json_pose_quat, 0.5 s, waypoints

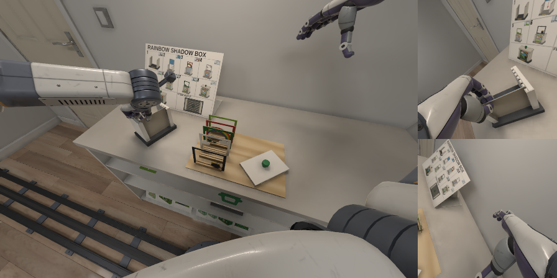R 480 -440 346, 0 0 -100, 100 0 0, 96, tips 15 -37 106, 21 130 107, 4 130 108, -12 131 104, -31 125 84. L 591 102 124, 17 0 -98, -76 -64 -14, 1, tips 16 -42 122, 22 -57 124, 5 -59 125, -10 -40 66, -22 -39 59. Base. Camera 126 -21 472, 64 -18 -75, -26 -96 0
{"right": {"position": [0.480, -0.440, 0.346], "rotation": [0.001, 0.708, 0.706, 0.000], "gripper": 0.096, "thumb": [0.015, -0.037, 0.106], "index": [0.021, 0.130, 0.107], "middle": [0.004, 0.130, 0.108], "ring": [-0.012, 0.131, 0.104], "little": [-0.031, 0.125, 0.084]}, "left": {"position": [0.591, 0.102, 0.124], "rotation": [0.039, -0.902, 0.423, -0.078], "gripper": 0.001, "thumb": [0.016, -0.042, 0.122], "index": [0.022, -0.057, 0.124], "middle": [0.005, -0.059, 0.125], "ring": [-0.010, -0.040, 0.066], "little": [-0.022, -0.039, 0.059]}, "base": [0.000, 0.000, 0.000]}

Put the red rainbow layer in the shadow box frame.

{"right": {"position": [0.479, -0.440, 0.346], "rotation": [-0.001, 0.708, 0.706, 0.000], "index": [0.021, 0.129, 0.107], "ring": [-0.013, 0.131, 0.104], "little": [-0.030, 0.124, 0.084]}, "left": {"position": [0.591, 0.099, 0.160], "gripper": 0.017, "thumb": [0.015, -0.030, 0.124], "index": [0.023, -0.063, 0.125], "middle": [0.006, -0.065, 0.125], "ring": [-0.010, -0.040, 0.065], "little": [-0.021, -0.039, 0.059]}, "base": [0.000, 0.000, -0.001]}
